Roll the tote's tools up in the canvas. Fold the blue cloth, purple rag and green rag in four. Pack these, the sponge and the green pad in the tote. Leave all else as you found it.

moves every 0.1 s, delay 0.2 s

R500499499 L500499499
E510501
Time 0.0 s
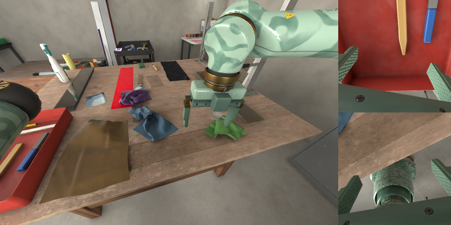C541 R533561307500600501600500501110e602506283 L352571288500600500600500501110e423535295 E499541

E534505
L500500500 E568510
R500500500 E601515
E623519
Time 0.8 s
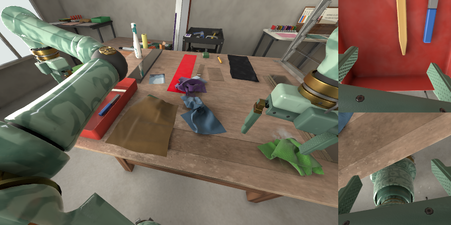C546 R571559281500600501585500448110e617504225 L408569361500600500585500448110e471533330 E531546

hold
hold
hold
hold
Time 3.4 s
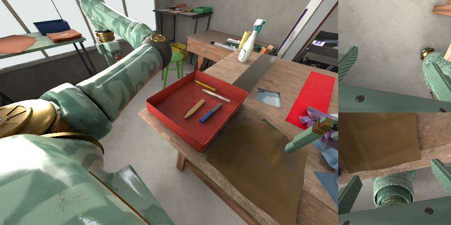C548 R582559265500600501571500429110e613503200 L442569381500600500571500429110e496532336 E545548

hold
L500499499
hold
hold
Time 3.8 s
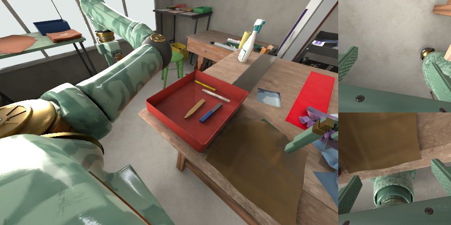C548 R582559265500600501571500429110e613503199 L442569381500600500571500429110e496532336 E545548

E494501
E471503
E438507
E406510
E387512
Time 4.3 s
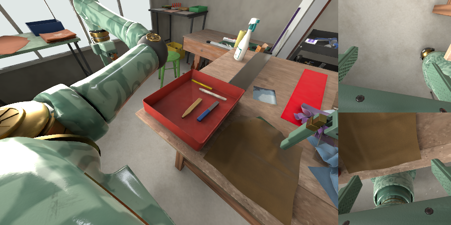C548 R580558269500600501575500433110e615503205 L434568377500600500575500433110e491532335 E542548

E388512
E408510
E442506
hold
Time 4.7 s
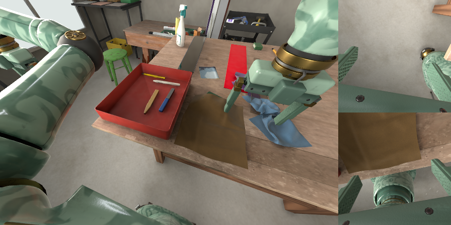C551 R552557300500600501597500476110e613502260 L373567327500600500597500476110e442531316 E514551

hold
hold
hold
hold
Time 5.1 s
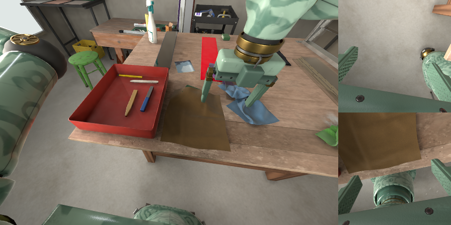C552 R545557304500600501599500486110e609502271 L364567313500600500599500486110e434531310 E508552

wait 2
R499500499
R497500498499501502500
R494500496498503504500e501500499
R492499494497504507500e503501498
R489498492496506509500e505502497
R486498490495508511500e506502496
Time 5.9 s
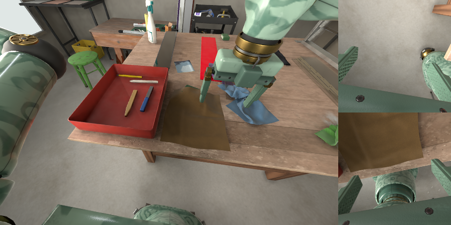C552 R544557304497600499599503484110e609502271 L363567313500600500599500486110e434531310 E508552

R482497489494509513500e507503496
R479494488492511515500e507505497
R476491487490513517500e508505496
R474487488488516519500e508506496
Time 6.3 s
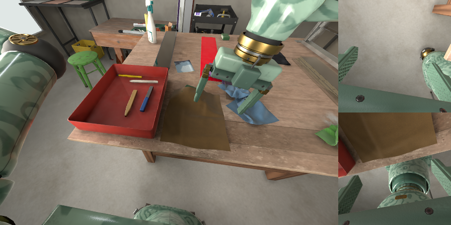C552 R538556300482598494595516474110e611503269 L363567313500600500599500486110e434531309 E508552

R472482488485518521500e511507494
R471476490483521523500e512508493
R470471492480523525500e511508493
R472465497477525525500e512508492
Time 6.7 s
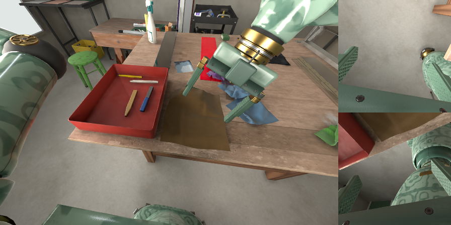C552 R527552296455588485580533450110e615505268 L363567313500600500599500486110e434531309 E508552

R475460502474527526500e513507490
R479455508471529527500e513509490
R485451516467531528500e513511490
R492450525463532528500e513512490
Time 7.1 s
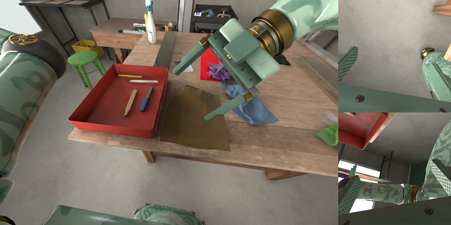C552 R516538294422561483544534417110e619507264 L363567313500600500599500486110e434531309 E508552

R501451533460532528500e512510489
R511456539457532529500e513511488 Le500500500
R521464545455532530500e515512488
R531474550452533530500
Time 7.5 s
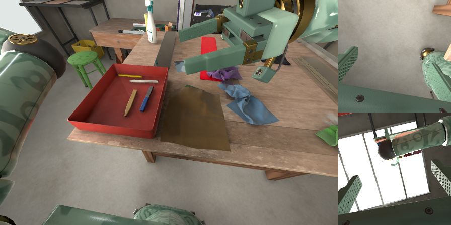C552 R512518303402522502496492400110e624510260 L363567313500600500599500486110e434530309 E508552

R540484552450532530500
R549497552451532530500
R558508553453534529500
R565519548454535527500e511508485
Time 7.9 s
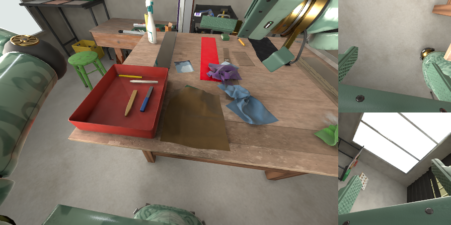C552 R523507323409495542475426437110e629515255 L363568314500600500599500486110e434531310 E508552

R569530538455535525500e510508485
R569541525455534524500e509509486
R566548512456533523500e508507486
R561553498457531521500e507506486
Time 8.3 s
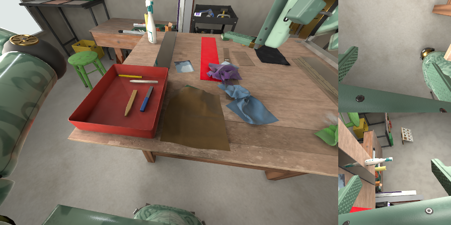C552 R549513343440506580498400506110e634518249 L363567313500600500599500486110e434531310 E508552

R555555486459529516500e507505486
R550555476461525509500e505505489
R545552471465520501500e504503491
R541547466468514496500e503505493
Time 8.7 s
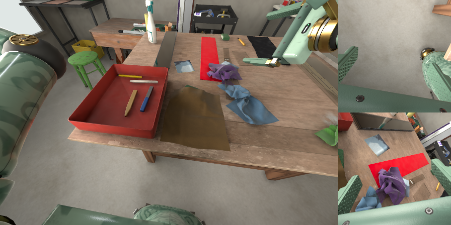C552 R574534343470544585540425553110e637521242 L363567313500600500599500486110e434531310 E508552

R536540462470510494500e502504495
R531534460472507494500e502503495
R527527459474505494500e502501494
R524522459475502494500e502503495
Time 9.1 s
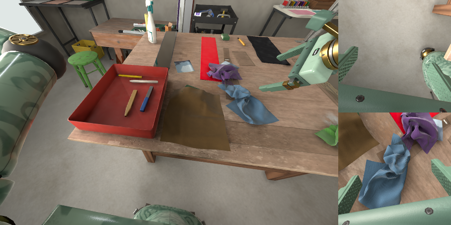C552 R591554330487578561553454571110e639523238 L363567313500600500599500486110e434531310 E508552

R521517462477500495500e502503496
R518513465480499496500e501502497
R516510469483498496500e501502497
R514506472485498497500e501502497
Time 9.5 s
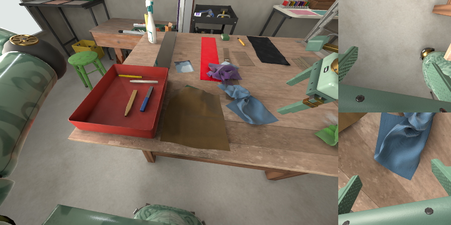C552 R601564314495595531554476581110e640525236 L363567313500600500599500486110e434531310 E508552

R512504476487497497500
R510502480489497498500
R508502484492498498500
R506501488494498499500
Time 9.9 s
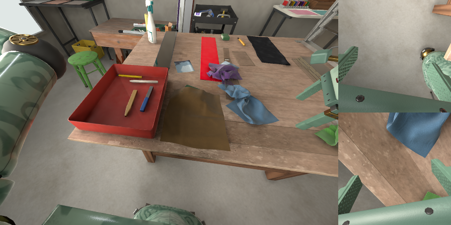C552 R607567301499600509550493587110e641526233 L363567313500600500599500486110e434531310 E508552

R504501491495498499500
R502500495
hold
hold
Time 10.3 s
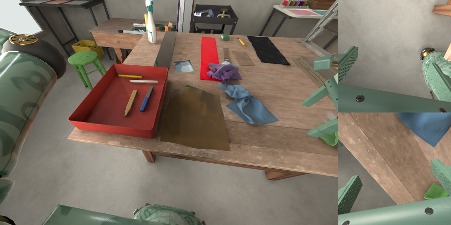C552 R609568297500600501547499588110e641526233 L363567313500600500599500486110e434531310 E508552

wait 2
L500500498
L499500496499501501500
L498500494497501501500
L498500492496501502500e502498500
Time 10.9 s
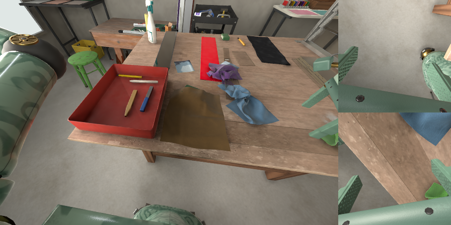C552 R609568297500600500547500588110e641526233 L363567313500600500599500486110e434531310 E508552

L497501489495502502500e503497500
L497500486494503502500e503498500
L496500484493503503500e503499501
L495500482492504504500e504499501
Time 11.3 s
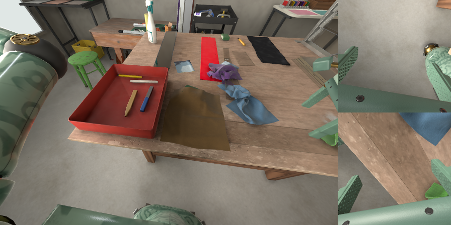C552 R609568297500600500547500588110e641526233 L362568309497600494599502483110e435530310 E508552

L495499480490505504500e504499500
L494498477489505504500e504498500
L493497475488505504500e505498500
L492496475487506505500e506498501
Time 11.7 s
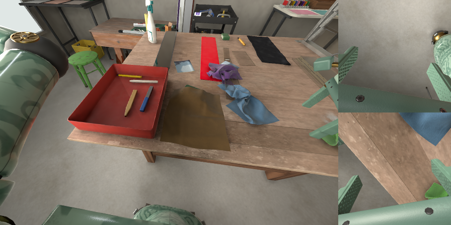C552 R609568297500600500547500588110e641525232 L361568303492598484597504478110e436530310 E508552

L492494474486508505500e507498501
L491493472484508505500e507499501
L490490471483509505500e507498500
L489488471483510505500e508497500
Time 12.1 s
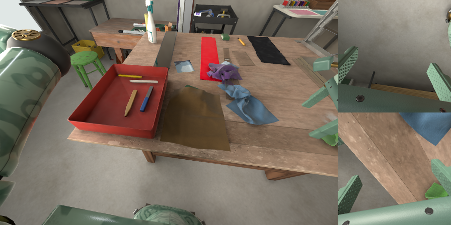C552 R609568296500600500547500588110e641525233 L358566292483593468595506468110e438529310 E508552

L489486472482511505500e509497500
L488484473481512505500e509498500
L487482475479514505500e510498500
L486480477479515505500e510498500
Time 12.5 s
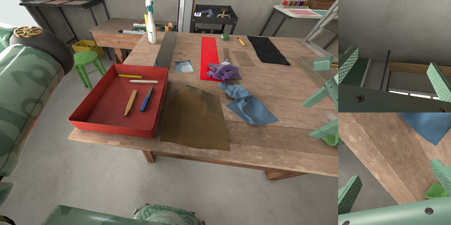C552 R609568297500600500547500588110e641526233 L353562281472582450589503454110e441527310 E508552

L485478480478516505500e510497500
L484476484477517504500e510497500
L483476489477519503500e511498500
L482475494477520503500e511497499
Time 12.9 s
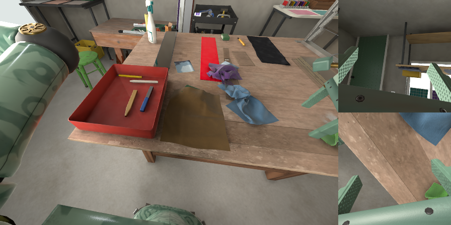C552 R609568297500600500547500588110e641526233 L347553271452559435576490436110e446525310 E508552

L483476499476522503500e512497499
L483477506475523502500e513497499
L483479514474525501500e513499499
L484478520474526501500e513501499
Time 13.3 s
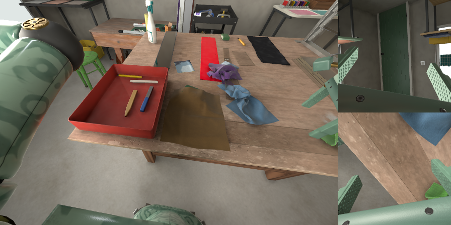C552 R609568297500600500547500588110e641526233 L340544268434538435559471424110e449524310 E508552

L486477524473527502500e512504499
L488474529471527504500e511511500
L491470536467528506500
L497468540464528508500
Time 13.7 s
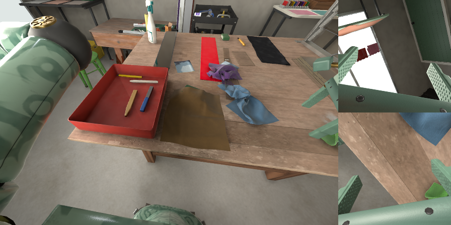C552 R609568297500600500547500588110e641526233 L333534278411513456528439426110e455525309 E508552

L504468546462527510500
L512473550461526511500e510534499
L519482553459526511500e510533497
L526491554457526511500e509535496
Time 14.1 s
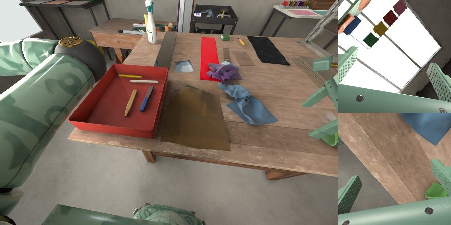C552 R609568297500600500547500588110e641526233 L332522292401491488513413453110e458534309 E508552

L533501554456526510500e508537494
L539513552455525510500
L543524546454525510500
L547533539455525510500e507535488
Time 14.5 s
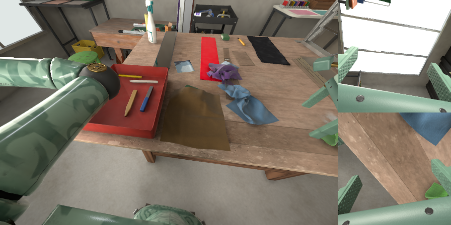C552 R609568297500600500547500588110e641526233 L343518315407484533519402506110e463547308 E508552

L550536533457525509500e505535487
L551529529464525507500e500531488
L552505529478524502500e491524493
L552478532493521496500e481516498
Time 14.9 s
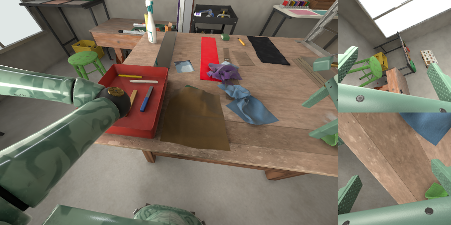C552 R609568297500600500547500588110e641526233 L362531332426506567542427553110e467561303 E508552

L551463531502517491500e475509502
L551463528504513490500e474506503
L552471524501510490500e474506503
L551482520497507491500e474505502
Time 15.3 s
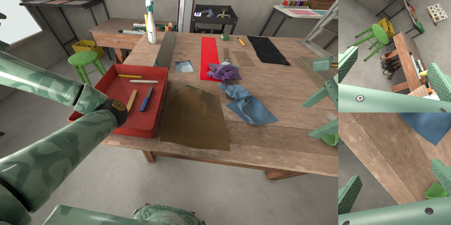C552 R609568297500600500547500588110e641526233 L383527344447521583555435551110e461569301 E508552

L548492516494503493500e475506500
L545500512493500495500e475506498
L543505509495499496500e473507497
L543506507499503496500e469508495
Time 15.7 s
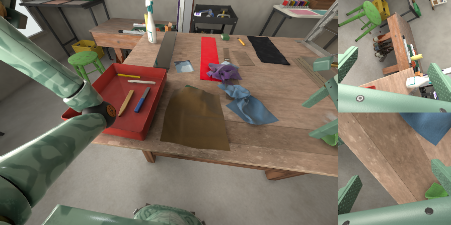C552 R609568297500600500547500588110e641526233 L404519352457529585551430550110e451571302 E508552

L544505505503511495500e465508494
L545504501505518494500e464507492
L546509496503522494500e465506491
L545516493499523494500e467505490
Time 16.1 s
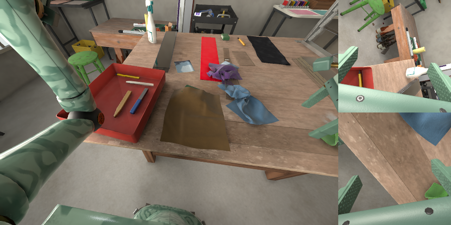C552 R609568297500600500547500588110e640526233 L421521355462534586549428550110e438574300 E508552

L543524488495523495500e469504490
L494501504500499500500
L495501503500498500500
hold
